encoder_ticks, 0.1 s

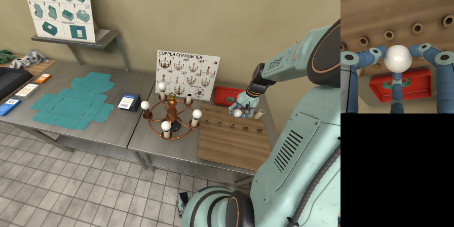R joints 25 22 108 3 45 -57, 420 -195 996, 0 0 -100, 86 51 0, 38, tips 0 -27 146, 25 14 146, -22 13 146. Torso joints 304. Base. Head -4 54. Camera 43 205 1547, 59 -4 -81, -7 -100 0
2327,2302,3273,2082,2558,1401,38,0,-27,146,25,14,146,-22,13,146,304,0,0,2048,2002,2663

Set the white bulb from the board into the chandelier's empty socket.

2277,2272,3236,2074,2629,1200,23,0,-12,141,6,3,137,-4,2,137,304,0,0,2048,2003,2663
